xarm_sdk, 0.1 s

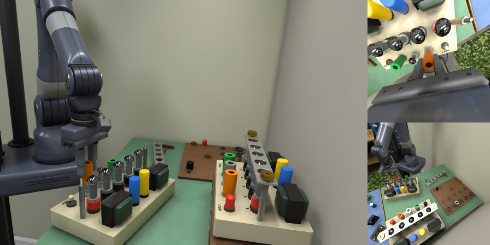R 115 -324 926, 0 0 -100, -79 -62 0, 27. Base. Camera 33 -991 1255, 44 85 -29, 89 -44 7
arm.set_servo_cartesian([115.2, -323.7, 926.1, -179.8, 0.1, -51.8])
arm.set_gripper_position(206)
base.move(0.0, 0.0, 0.0)

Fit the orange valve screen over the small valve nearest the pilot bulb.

arm.set_servo_cartesian([115.4, -323.0, 908.9, -179.9, 0.0, -51.8])
arm.set_gripper_position(4)
base.move(0.2, 0.2, 0.0)
